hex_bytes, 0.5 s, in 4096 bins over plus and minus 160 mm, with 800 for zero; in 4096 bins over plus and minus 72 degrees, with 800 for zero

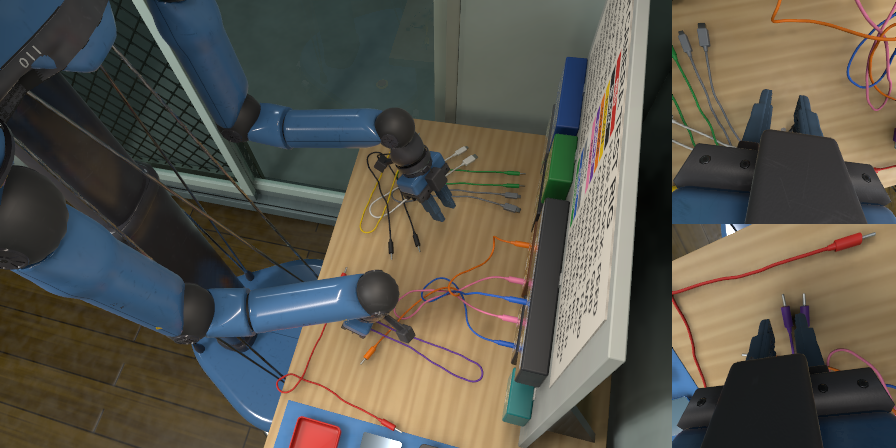R -136 1103 372, -28 95 13, 43 0 90, 26. L 56 1033 575, 37 88 -30, -64 0 -77, 28. Base. Camera 1156, -14 87 47, 99 16 0

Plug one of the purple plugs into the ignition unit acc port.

7D97FE8828078047F1C9F800800800800800800B4E800800800
